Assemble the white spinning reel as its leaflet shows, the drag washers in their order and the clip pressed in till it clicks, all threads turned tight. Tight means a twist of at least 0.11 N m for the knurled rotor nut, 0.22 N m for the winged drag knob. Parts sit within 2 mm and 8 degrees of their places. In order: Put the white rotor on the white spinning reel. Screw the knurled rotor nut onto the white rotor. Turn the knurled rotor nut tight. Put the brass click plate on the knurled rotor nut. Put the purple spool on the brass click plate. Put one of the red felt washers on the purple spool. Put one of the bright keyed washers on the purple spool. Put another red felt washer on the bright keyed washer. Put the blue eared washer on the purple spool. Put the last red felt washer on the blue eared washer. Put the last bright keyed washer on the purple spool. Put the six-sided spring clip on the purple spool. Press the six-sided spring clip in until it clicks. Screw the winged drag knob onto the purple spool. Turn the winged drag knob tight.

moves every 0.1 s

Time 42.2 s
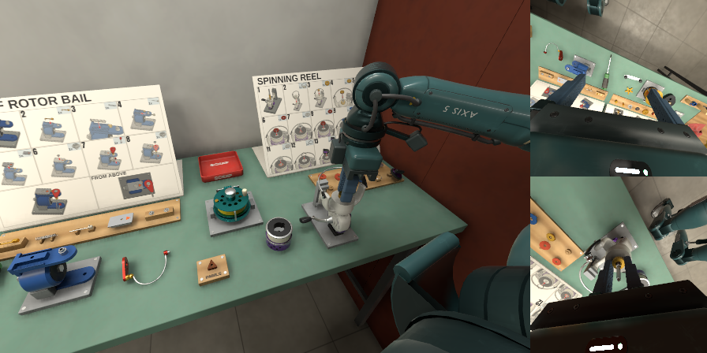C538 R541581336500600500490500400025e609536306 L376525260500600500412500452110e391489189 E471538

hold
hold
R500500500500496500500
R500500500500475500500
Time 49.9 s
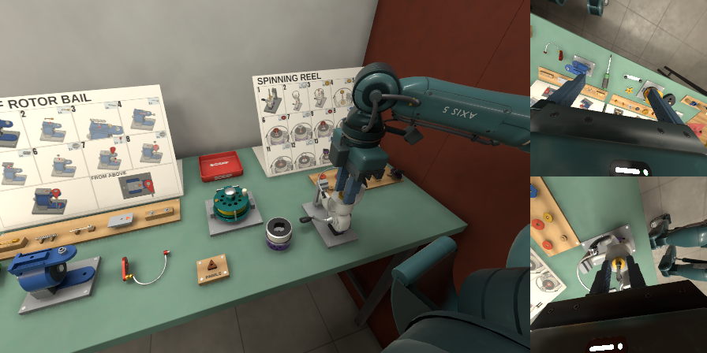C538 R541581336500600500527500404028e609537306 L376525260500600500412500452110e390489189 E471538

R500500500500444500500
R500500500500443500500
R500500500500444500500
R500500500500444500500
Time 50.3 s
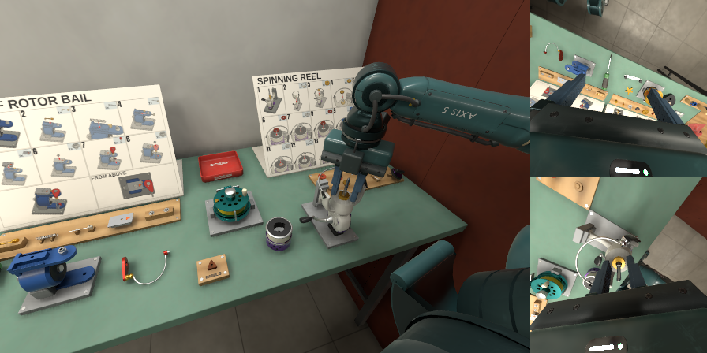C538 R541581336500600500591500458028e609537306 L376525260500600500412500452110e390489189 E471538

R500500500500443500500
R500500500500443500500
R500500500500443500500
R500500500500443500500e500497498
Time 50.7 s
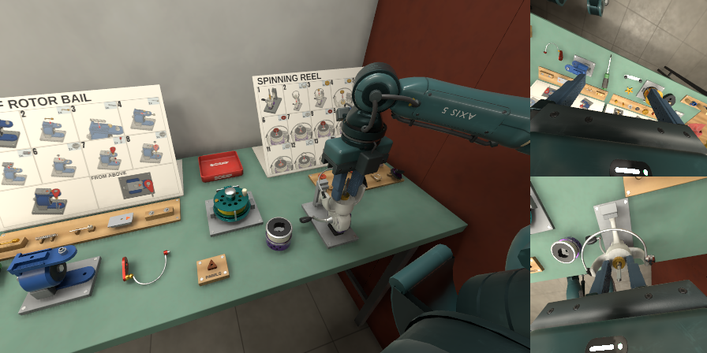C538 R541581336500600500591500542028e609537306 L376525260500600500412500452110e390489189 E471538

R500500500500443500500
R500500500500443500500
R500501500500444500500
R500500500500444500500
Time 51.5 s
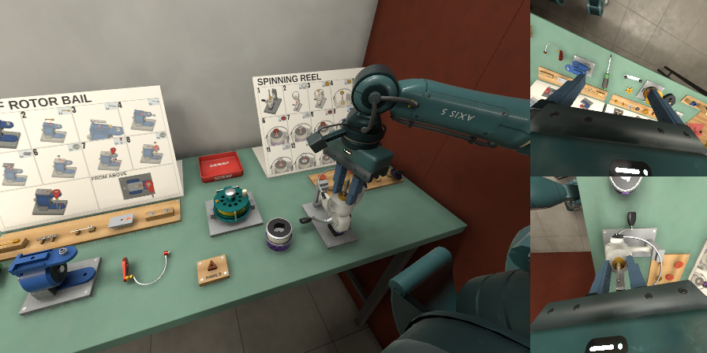C538 R541582336500600500443500582028e609538306 L376525260500600500412500452110e390489189 E471538

R500500500500443500500
R500500500500444500500
R501500500499443500500e500497499 Le501500500
R500500500499443500500
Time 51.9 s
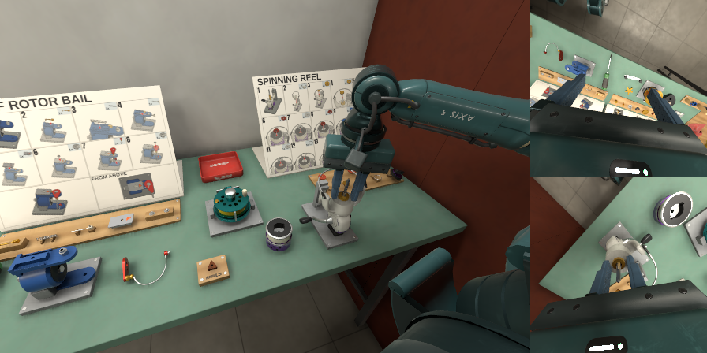C538 R541582336500600500400500509028e609537306 L376525260500600499412500452110e390489189 E471538

R500499501500444500500
R500500500500444500500
R500500500500447500500
R500500500500467500500
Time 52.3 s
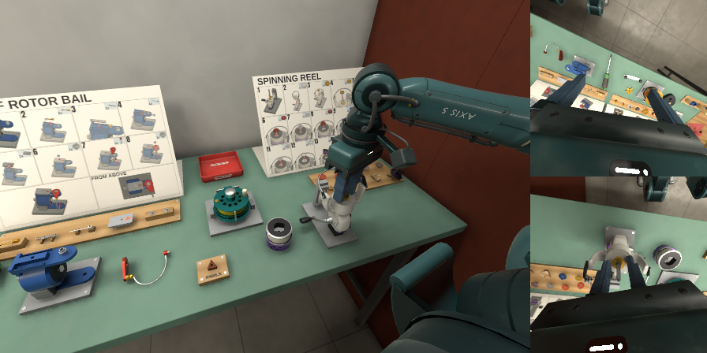C538 R541581336500600500427500432028e609537306 L376525260500600500412500452110e390489189 E471538

R500500500500488500484
hold
hold
hold
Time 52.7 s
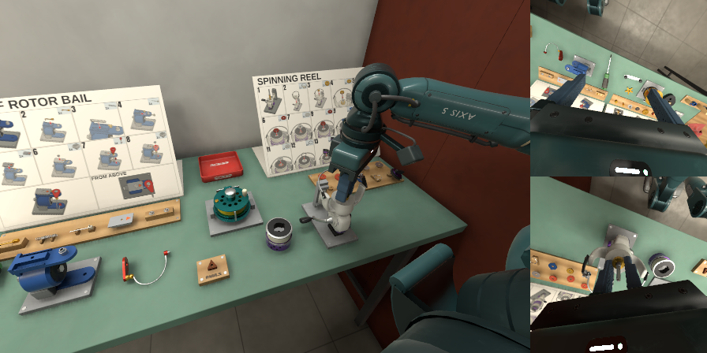C538 R541581336500600500434500425021e609537306 L376525260500600500412500452110e390489189 E471538

R500500500500505500500
R500500500500525500500
R500500500500545500500
R500500500500554500490
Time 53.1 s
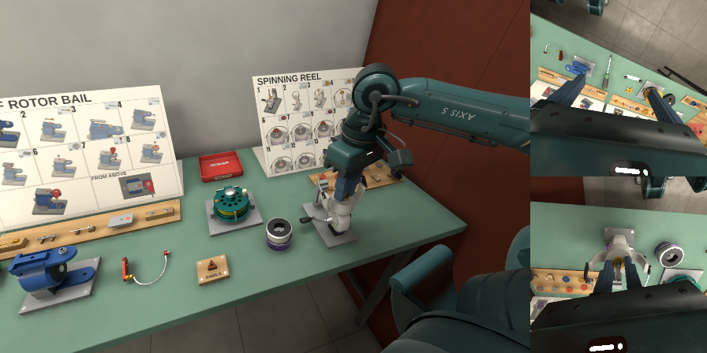C538 R541581336500600500412500453020e609537306 L376525260500600500412500452110e390489189 E471538

R500500500500556500500
R500500500500556500500
R500500500500557500500
R500500500500557500500e500497499 Le500501500
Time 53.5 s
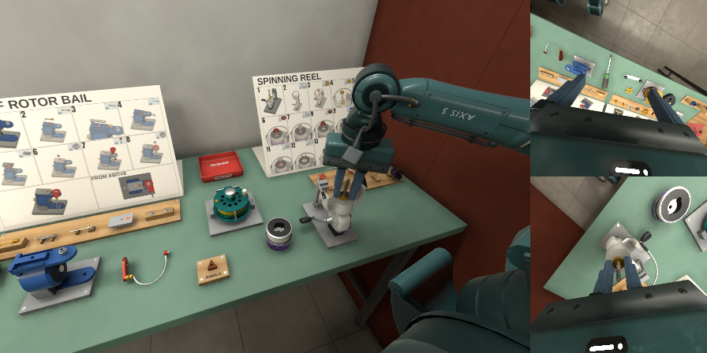C538 R541581336500600500407500537020e609538306 L376525260500600500412500452110e390489189 E471538

R500500500500557500500
R500500500500557500500
R500500500500557500500
R500500500500557500500
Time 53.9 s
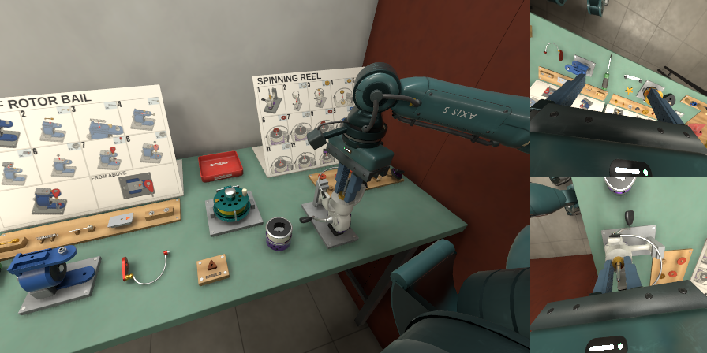C538 R541581336499600500469500595020e609537306 L376525260500600500412500452110e390489189 E471538

R500500500500556500500
R500500500500557499500
R500500500500557499500
R500500500501556500500
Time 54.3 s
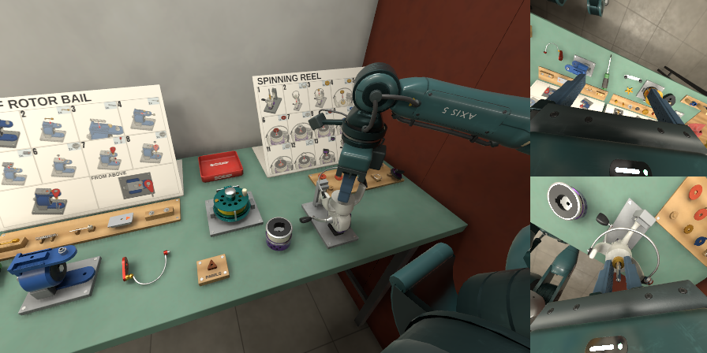C538 R541581336500600500552500585020e609537306 L376525260500600500412500452110e390489189 E471538

R500500500501557500500
R500500500500557500500e500496500 Le500500500
R500500500500557500500
R500500500500557499500
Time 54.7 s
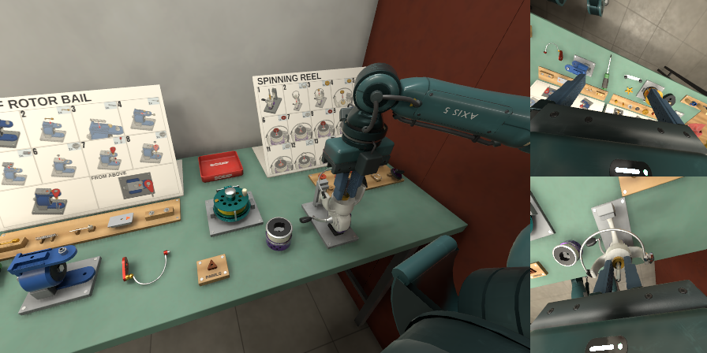C538 R541581336500600500599500515020e609537305 L376525260500600500412500452110e390489189 E471538

R500500500500557499500
R500500500500557500500
R500500500500557500500
R500500500500557500500
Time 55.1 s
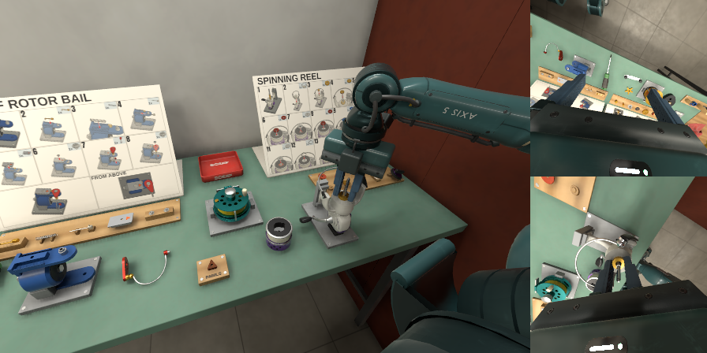C538 R541581336500600500575500434020e609537306 L376525260500600499412500452110e390489189 E471538

R500500500500557500500
R500500500500557500500
R500500500500553499500
R500500500500532499500
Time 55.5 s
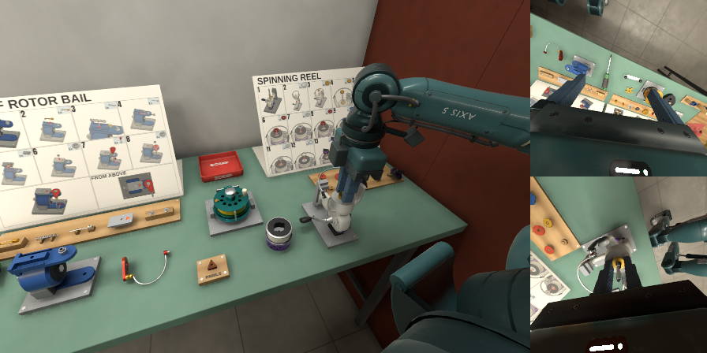C538 R541581336500600500501500400020e609537306 L376525260500600500412500452110e390489189 E471538

R500500500500511500500
hold
hold
R500500500500500500510
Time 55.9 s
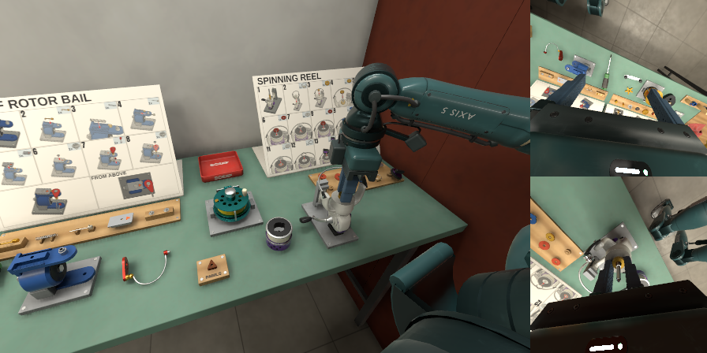C538 R541581336500600500491500400020e609537306 L376525260500600500412500452110e390489189 E471538

R500500500500500500508
hold
hold
R500500500500487500500
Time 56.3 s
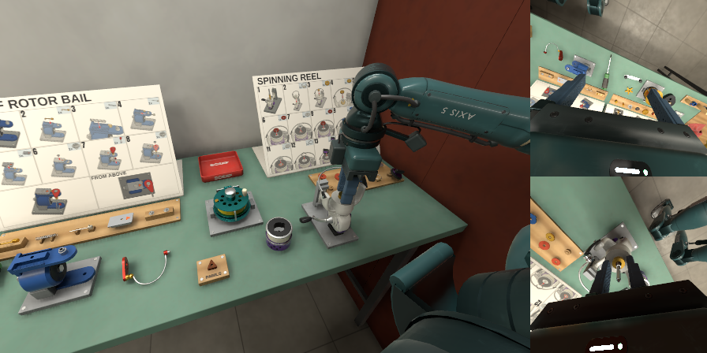C538 R541581336500600500491500400028e608537306 L376525260500600500412500452110e390489189 E471538

R500500500500464500500
R500500500500448500500
R500500500500443500500
R500500500500442500500
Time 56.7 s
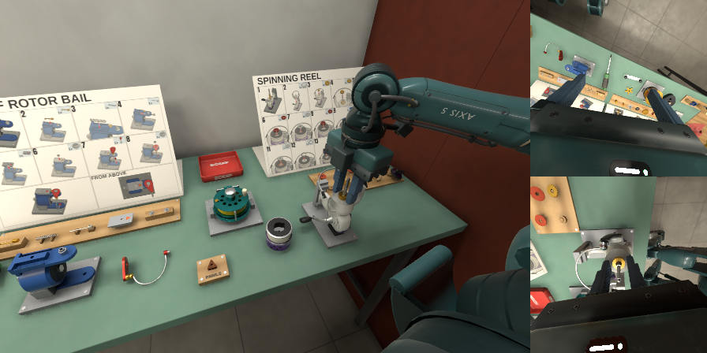C538 R541581336500600500556500417028e608537306 L376525260500600500412500452110e390489189 E471538

R500500500500442500500
R500500500500442500500
R500500500500443500500
R500500500500442500500
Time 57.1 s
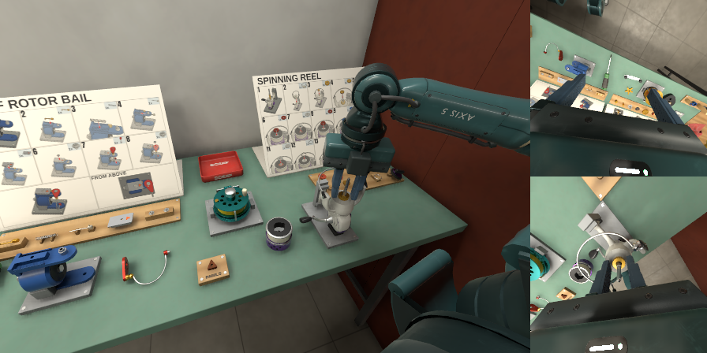C538 R541581336500600500600500491028e609538306 L376525260500600500412500452110e390489189 E471538

R500500500500442500500
R501500500500442500500
R500500500500443500500
R500500500499443500500e500497499
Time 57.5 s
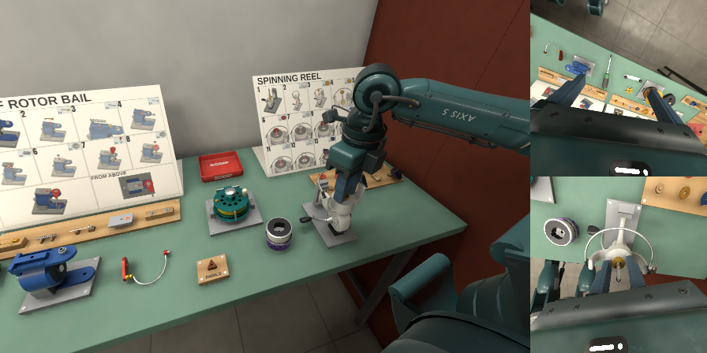C538 R541581336500600501571500571028e609538306 L376525260500600500412500452110e390489189 E471538

R500500500499442500500
R500500500500443500500
R500501500500442500500
R500500500500443500500
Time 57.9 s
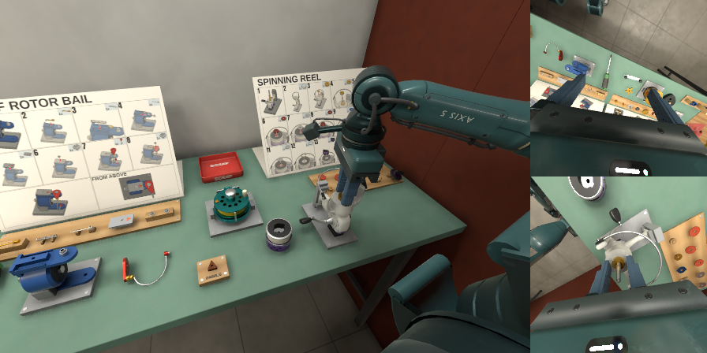C538 R541582336500600500490500599028e609539306 L376526260500600499412500452110e390489189 E471538

R500500500500443500500
R500500500499443500500
R500500500499442500500
R500500500500456500500
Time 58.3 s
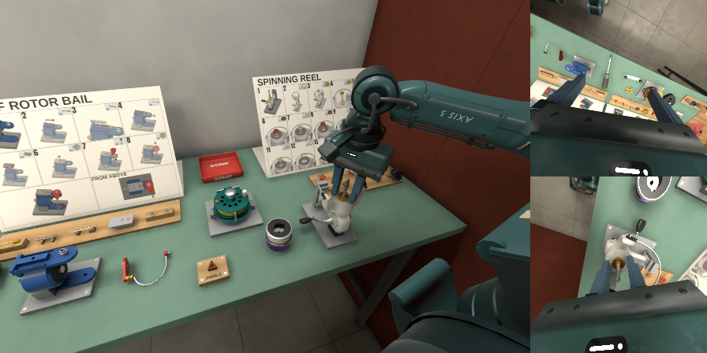C538 R541582336500600500417500556028e608539306 L376526260500600500412500452110e390489189 E471538

R500500500500479500500
R500500500500495500484
hold
hold
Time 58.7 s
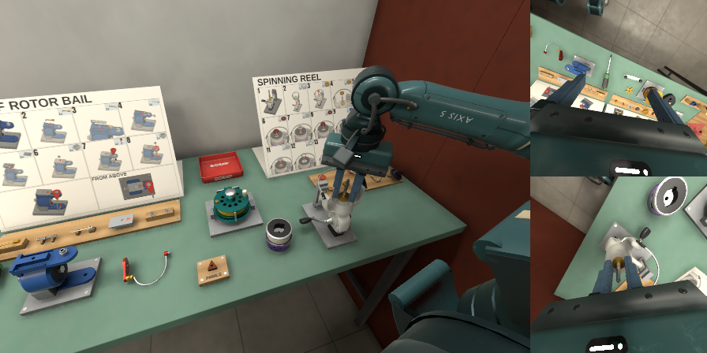C538 R541582336500600500408500539021e609539306 L376526260500600500412500452110e390489189 E471538

hold
R500500500500514500500
R500500500500537500500
R500500500500552500500
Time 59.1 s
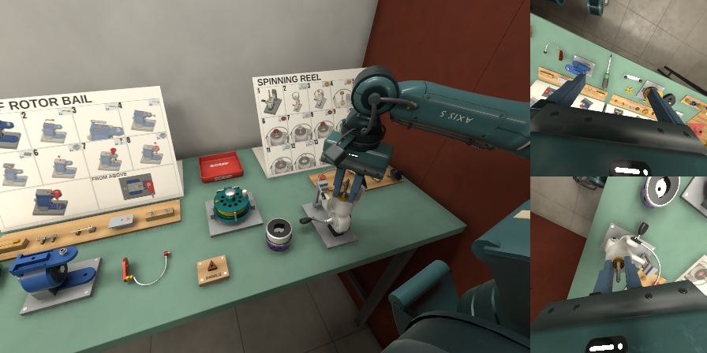C538 R541582336500600500421500562020e609539306 L376526260500600500412500452110e390489189 E471538

R500500500500557500500
R500500500500558500500e501497498 Le501500500
R500500500501558500500
R500500500501558500500
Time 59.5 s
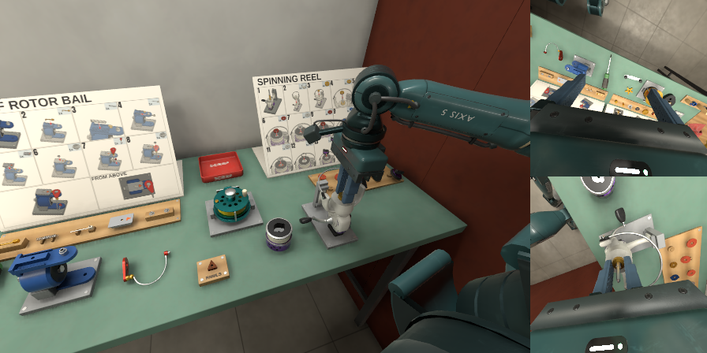C538 R541582336500600500497500600020e609538306 L376525260500600500412500452110e390489189 E471538

R500500500500558500500
R500500500500558500500
R500500500500558500500
R500500500500557500500
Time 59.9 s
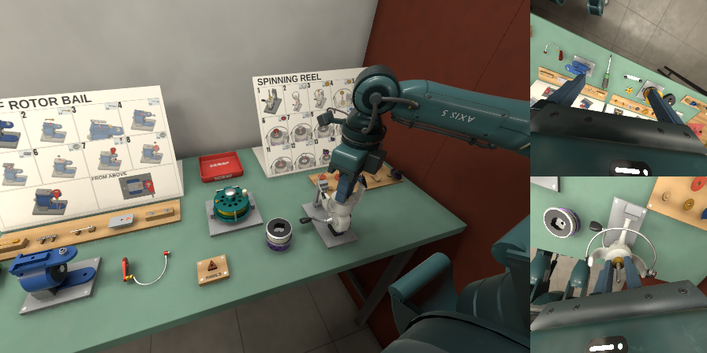C538 R541582336500600500576500565020e609538306 L376525260500600500412500452110e391489189 E471538

R500500500500557500500
R500500500500558499500
R500500500500558499500
R500500500500558500500
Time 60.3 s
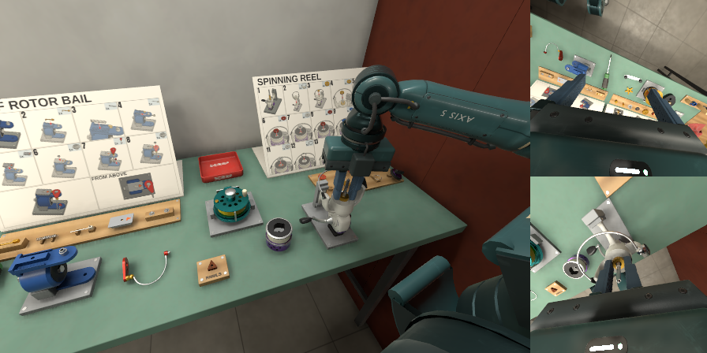C538 R541582336500600500599500483020e609539306 L376525260500600500412500452110e390489189 E471538

R500500500501558500500
R500500500500545499500e500496500 Le501500500
R500500500500522500500
hold
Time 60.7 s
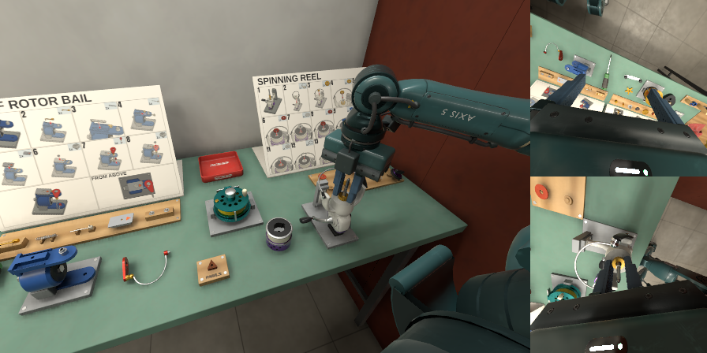C538 R541582336500600500570500429021e609538306 L376525260500600500412500452110e391489189 E471538

hold
hold
R500500500500500500510
R500500500500500500508
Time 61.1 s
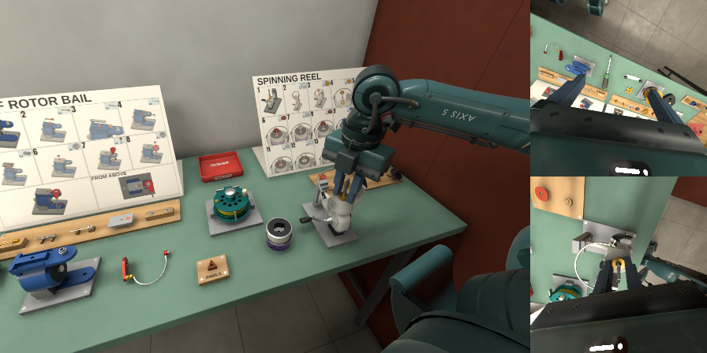C538 R541582336500600500570500428025e609538306 L376525260500600500412500452110e391489189 E471538

hold
hold
R500493500
R500481500
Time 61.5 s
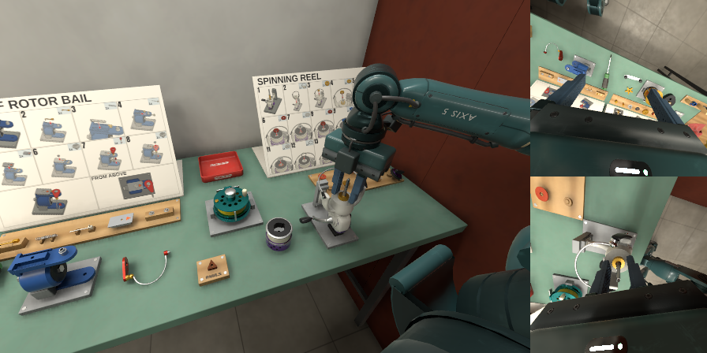C538 R541581336500600500570500428029e609537306 L376525260500600500412500452110e391489189 E471538

R502470504500499500500
R505463511500496500500
R511470523500491500500
R517489536500485499500
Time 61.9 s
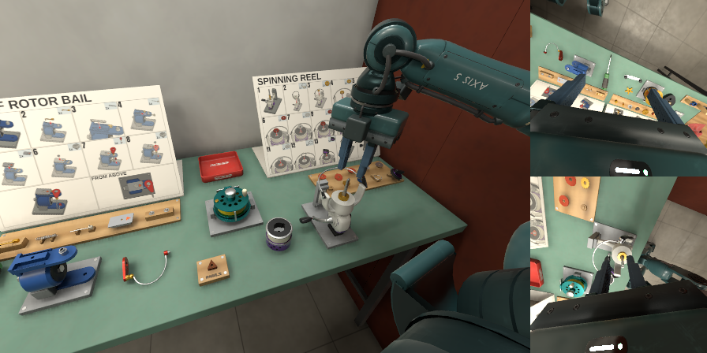C538 R544567341500600500575501433029e607535308 L376525260500600500412500452110e391489189 E471538

R520510542500481499500
R518526538500480500500
R516536534500481500500
R515542531500481500500
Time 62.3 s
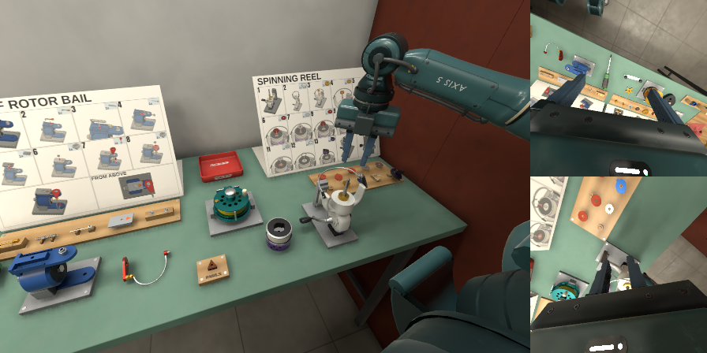C538 R552576358500600500591500458029e606536309 L376525260500600500412500452110e391489189 E471538

R514544529501481500500
R514544528501482500500
R512540525501483500500e494501506
R509532520501486500500
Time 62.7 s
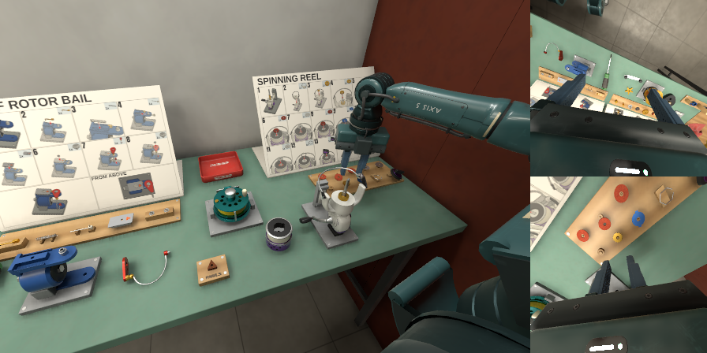C538 R558594370500600499599500484029e604538311 L376525260500600500412500452110e391489189 E471538

R507522514501491500500
R504513507501495500500
R502505503
hold
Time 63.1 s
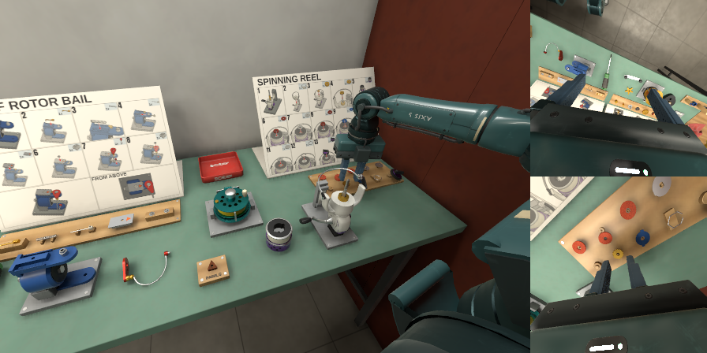C538 R560601374500600500600500493029e603539313 L376526260500600500412500452110e391489189 E471538

R500500500500500500500
hold
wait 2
R500507502
R500513504
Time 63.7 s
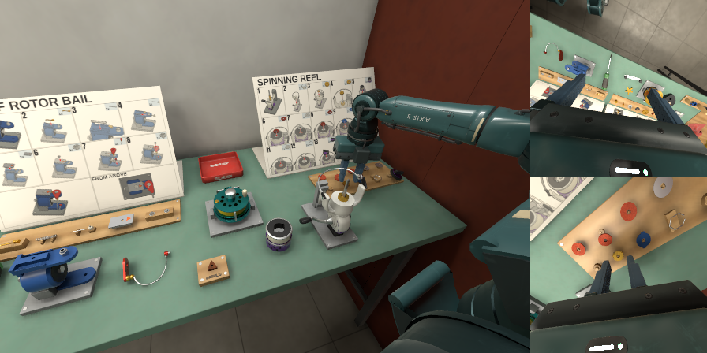C538 R560603374500600500600500493029e603539313 L376526260500600500412500452110e391489189 E471538

R500515504
R500512502
R500507501
hold
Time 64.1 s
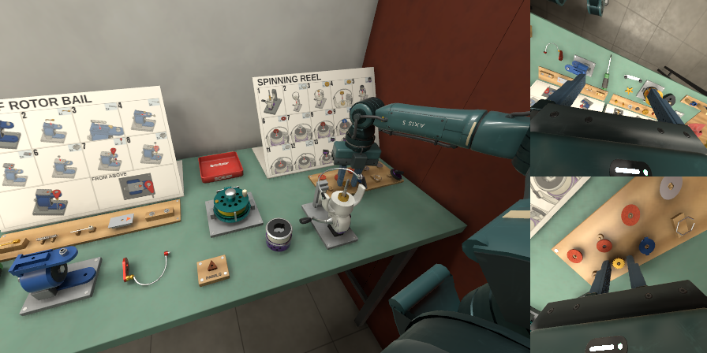C538 R560607375500600500600500493029e601540314 L376526260500600500412500452110e391489189 E471538

R500500500
R500500500500500500483
hold
hold
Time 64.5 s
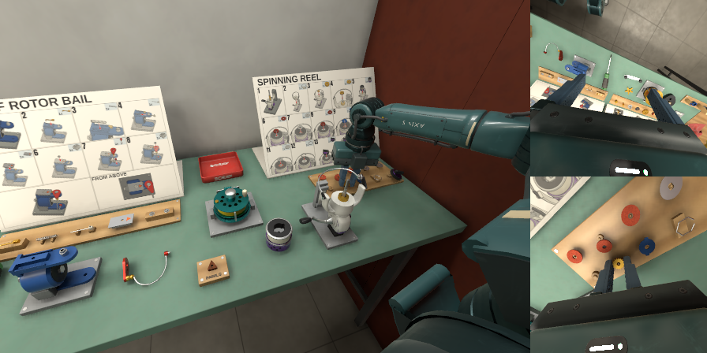C538 R560607375500600500600500493019e601540314 L376526260500600500412500452110e391489189 E471538

hold
hold
R500500500500500500491
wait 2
R499488498
R497475494
R494465486
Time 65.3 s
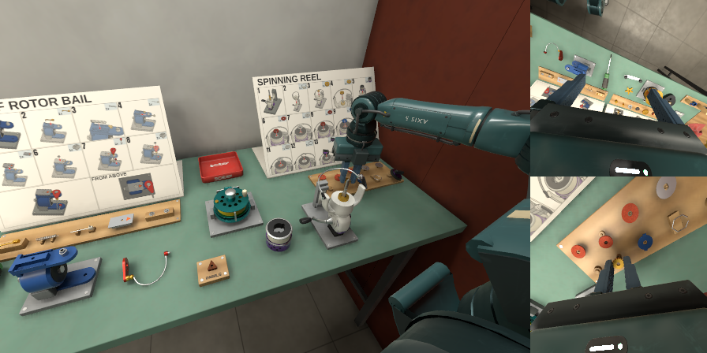C538 R559602374500600500600500493019e602539313 L376526260500600499412500452110e391489189 E471538

R491459478
R489457475
R489456474
R489456473
